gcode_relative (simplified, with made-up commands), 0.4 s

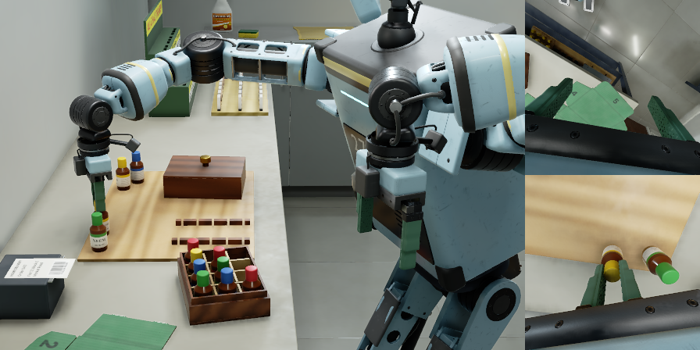R 603 -340 84, 0 0 -100, -4 100 0, 20. L 313 399 283, 0 0 -100, 0 100 0, 110. Base. Camera 818 1233 761, -33 -87 -37, -93 36 0

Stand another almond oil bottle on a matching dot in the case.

T1 G91 G1 X-3.6 Y5.4 Z45.0 A0.0 B0.0 C0.0 S1.0
